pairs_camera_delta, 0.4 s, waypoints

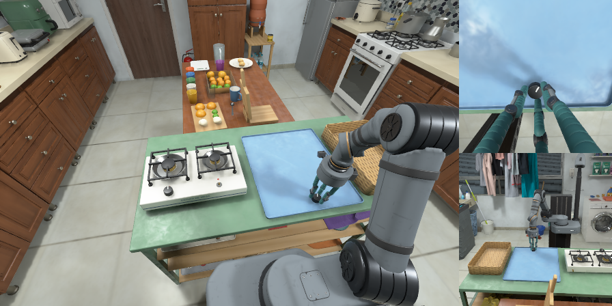R 363 176 791, 0 68 73, 63 -57 53, 34. Base. Head -10 47. Camera 729, 0 -68 -73

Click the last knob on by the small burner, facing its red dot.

position x=-1 y=-5 z=-6 grip=-10 | base forward=+0 left=+0 turn_left=+0.0
